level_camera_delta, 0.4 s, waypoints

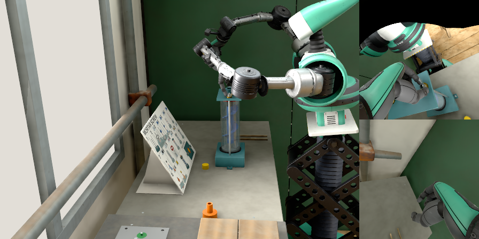R 149 393 2012, -1 100 0, -48 0 88, 16, tips 15 25 125, 15 69 125, 6 44 74, -10 40 66, -21 39 59. L 187 456 1688, 0 100 -1, -100 0 -1, 4, tips 25 -34 124, 15 -63 126, 7 -44 68, -10 -41 61, -21 -40 55. Base. Camera 795, -2 32 95, 100 5 0

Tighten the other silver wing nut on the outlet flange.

R500501499500500500499t500500500i500500500m500500500r500500500l500500500 L500500499501494500496t491497499i501504499m500500502r500500501l500500501 B500500500
